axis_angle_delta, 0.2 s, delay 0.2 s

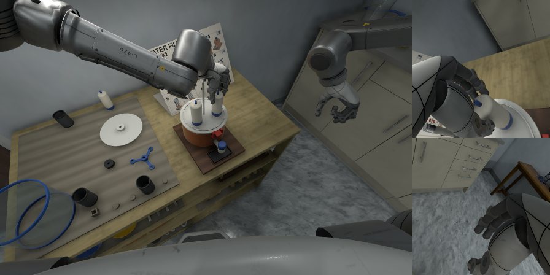R 490 -466 205, 0 0 -100, -51 -86 0, 42, tips 14 22 134, 26 79 135, 7 80 135, -11 44 71. L 590 -94 235, -2 0 -100, -80 60 1, 38, tips 14 -24 134, 27 -77 136, 7 -78 135, -11 -44 65. Base. Head -6 56. Camera 128 -9 665, 56 -6 -83, -10 -100 0

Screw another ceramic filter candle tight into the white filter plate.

right position: 0.0 -0.1 0.0; gripper: 4.2; thumb: 0.0 0.0 0.0; middle: 0.0 0.0 0.0; ring: 0.0 0.0 0.0
left position: -0.1 -0.2 0.1; rotation: 0.00 0.00 1.00 49.7; gripper: 2.0; thumb: 0.1 -0.5 0.0; index: -0.1 0.4 0.0; middle: -0.1 0.4 0.0; ring: 0.0 0.0 0.6
base: 0.0 0.0 0.0
head: 0.0 -0.1
